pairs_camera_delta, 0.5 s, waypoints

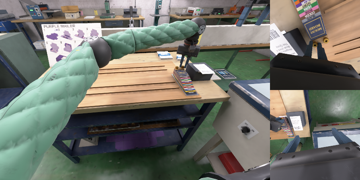R 562 -328 519, 0 76 65, 97 -16 18, 110. L 304 -155 669, 0 76 65, -87 -32 38, 17. Camera 400, -1 -76 -65

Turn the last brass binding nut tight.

R: position x=+0 y=+0 z=+0 | L: position x=+0 y=+0 z=+0 rotation rx=+0.0 ry=+8.5 rz=+7.3 grip=+10
